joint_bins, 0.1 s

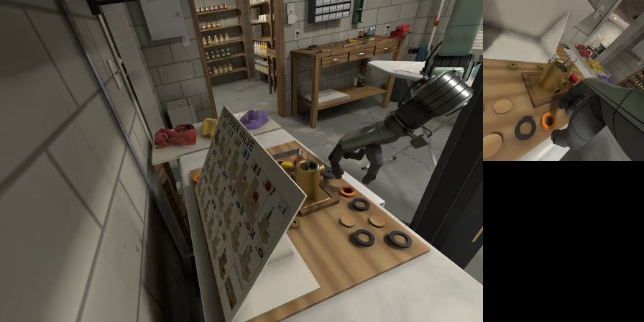R joints -62 -12 114 -38 -98 80, 340 223 70, 0 0 -100, 91 -43 0, 49, tips 19 22 149, 31 90 150, 8 90 150, -14 48 79. Torso joints 806. Base. Camera 499 752 476, 24 -80 -55, -97 -20 -13

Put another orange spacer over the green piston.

129 130 119 128 133 131 109 128 128 128 128 128 128 128 128 128 128 128 128 128 128 128 128
